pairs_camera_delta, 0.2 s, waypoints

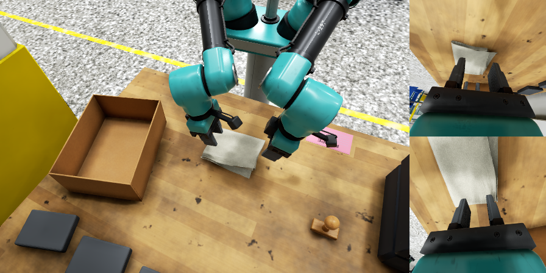R 23 -3 730, 31 60 74, -39 79 -48, 34. L 177 25 663, -18 45 88, -38 79 -48, 48. Camera 671, -5 -58 -82

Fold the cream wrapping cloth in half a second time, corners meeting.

R: position x=-8 y=+21 z=-8 rotation rx=+0.8 ry=+0.6 rz=-0.5 grip=-3 | L: position x=-35 y=+25 z=+13 rotation rx=+1.1 ry=+0.0 rz=+0.2 grip=-5
